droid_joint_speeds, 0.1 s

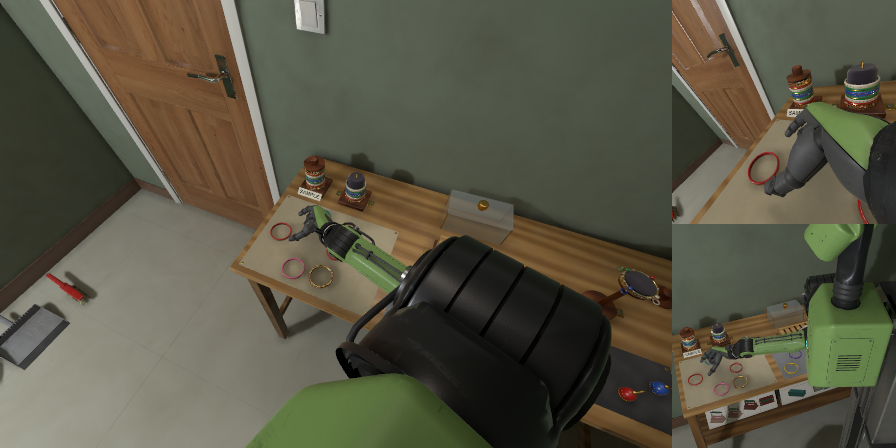R joints -7 26 90 -27 94, 528 -339 54, 66 40 -64, 52 -86 0, 51, tips 15 1 125, 15 92 125, 7 43 75, -10 40 66. Torso joints 774. Base. Head -46 54. Camera 101 -54 738, 41 -43 -80, -72 -69 0

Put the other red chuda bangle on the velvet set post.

[0.19, -0.16, -0.11, -0.12, -0.25, 0.46, 0.000, 0.000, 0.000, 0.000, 0.000, 0.000, 0.000, 0.000, 0.000, 0.000, 0.000, 0.000, 0.000, 0.000, 0.000, 0.00, 0.00, 0.00]
